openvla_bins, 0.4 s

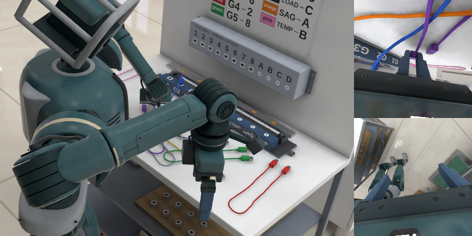R 46 141 1005, -8 82 56, 5 57 -82, 110. L -85 -60 1952, -9 17 98, -100 -2 -9, 15. Base. Camera 1090, 8 -82 -56

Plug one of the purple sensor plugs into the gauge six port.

128 128 128 128 128 128 255 162 99 88 88 111 110 0 128 128 128
